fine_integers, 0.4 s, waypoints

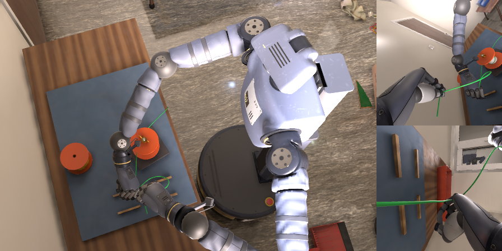R 607 193 899, 53 48 -70, -64 77 5, 0, tips 17 41 106, 20 50 108, 6 45 63, -10 43 56, -22 42 51. L 512 252 1140, 58 -13 -80, -32 87 -37, 0, tips 16 -44 125, 24 -51 126, 7 -48 126, -10 -43 56, -22 -42 51. Base. Camera 429 506 2355, -7 -36 -93, -99 15 1
60725,19319,89928,-7919,22408,3939,0,1714,4090,10637,1955,4980,10756,629,4481,6293,-1044,4277,5587,-2222,4216,5101,51183,25233,114049,-5800,24778,-3599,0,1596,-4423,12536,2377,-5143,12609,665,-4759,12589,-1007,-4321,5599,-2191,-4191,5096,0,0,0

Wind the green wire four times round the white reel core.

52054,22976,90142,-9546,21379,4640,34,2045,5966,9313,2350,3190,9330,627,4492,6361,-1063,4233,5627,-2188,4213,5098,48265,27557,112921,-5970,24870,-3578,0,1775,-6917,11532,2005,-3788,12063,426,-3597,11915,-1019,-4346,5584,-2117,-4116,5120,5,0,0
